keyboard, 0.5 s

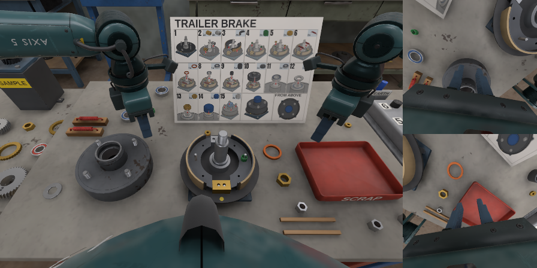R 277 335 307, 0 100 -1, 64 1 77, 33. L -134 337 322, 0 100 -1, 38 -1 -93, 29. Base. Camera 452, 0 75 66, 100 0 0

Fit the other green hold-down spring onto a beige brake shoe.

R> d99 f30 w67 e28 L> a17 f34 w114 q26
